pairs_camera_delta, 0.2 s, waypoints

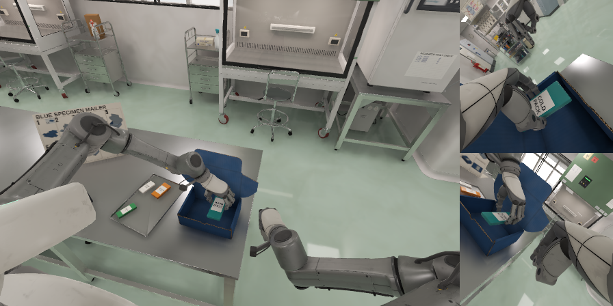R 117 270 802, -5 55 83, -8 -83 55, 0, tips 23 48 87, 19 51 134, 7 47 81, -11 44 72. L -46 214 934, 2 71 70, -95 -19 23, 51, tips 13 -15 134, 25 -82 136, 7 -83 135, -11 -82 131. Base. Camera 894, 3 -75 -66

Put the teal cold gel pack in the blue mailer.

R: position x=+0 y=+0 z=+0 rotation rx=+0.0 ry=+0.1 rz=-0.1 thumb thumb_x=+0 thumb_y=+0 thumb_z=+1 index index_x=+0 index_y=+0 index_z=+0 middle middle_x=+0 middle_y=+0 middle_z=-1 ring ring_x=+0 ring_y=+0 ring_z=+0 | L: position x=-1 y=+57 z=+51 rotation rx=-0.2 ry=+2.5 rz=+1.6 grip=-15 thumb thumb_x=+1 thumb_y=-18 thumb_z=-2 index index_x=-1 index_y=+10 index_z=-1 middle middle_x=+0 middle_y=+6 middle_z=-1 ring ring_x=+0 ring_y=+2 ring_z=+0 | base forward=+0 left=+0 turn_left=+0.0
